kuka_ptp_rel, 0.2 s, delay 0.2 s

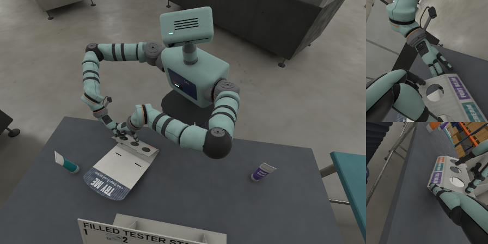R joints 88 68 -76 108 118 -56 -26, 513 -130 -6, 18 -6 -98, 0 100 -6, 26, tips 47 87 63, 22 121 81, 4 130 84. L joints 112 53 -87 117 83 -58 54, 499 -5 72, 21 7 -98, -51 86 -5, 60, tips 12 10 103, 13 -89 104, 5 -36 62. Torso joints 168. Base. Camera 615 422 735, -44 -37 -82, -67 74 3

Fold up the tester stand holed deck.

R: GRIP(10.8)
R: SET_middle({middle_x 0.0, middle_y -1.2, middle_z 1.2})
L: PTP_REL {A1 -0.02, A2 0.11, A3 0.00, A4 0.06, A5 0.01, A6 0.03, A7 -0.06}
L: GRIP(60.0)
